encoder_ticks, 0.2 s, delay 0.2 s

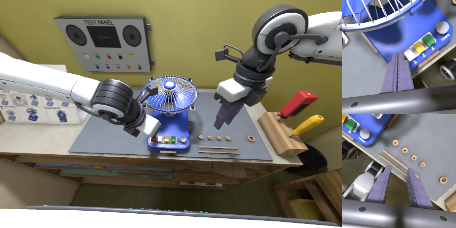R joints 110 44 -96 117 -74 91 42, 386 -163 176, 0 0 -100, 50 -87 0, 33. L joints 108 37 -111 131 -104 66 68, 387 83 92, 29 -16 -95, -50 -87 -1, 0. Torso joints 353. Camera 148 3 489, 65 3 -76, 4 -100 0
3294,2547,959,3374,1204,3083,2527,33,3274,2467,790,3540,865,2794,2816,0,353

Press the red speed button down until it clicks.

3294,2547,959,3374,1203,3082,2528,33,3282,2474,796,3542,879,2798,2807,40,353
